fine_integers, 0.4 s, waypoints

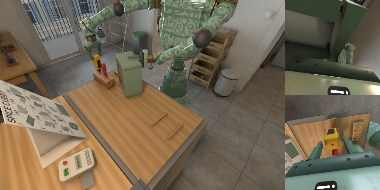R 584 -391 228, 0 0 -100, -100 3 0, 66. L 494 -136 255, 68 -73 1, -1 0 100, 16. Base. Camera 1082 458 704, -56 -46 -68, -63 77 -1
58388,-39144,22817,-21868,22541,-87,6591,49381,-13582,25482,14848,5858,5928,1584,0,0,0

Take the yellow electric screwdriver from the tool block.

58512,-39108,18337,-21846,22588,-120,6591,49321,-13613,24078,14875,5950,5876,45,-2,-11,-4
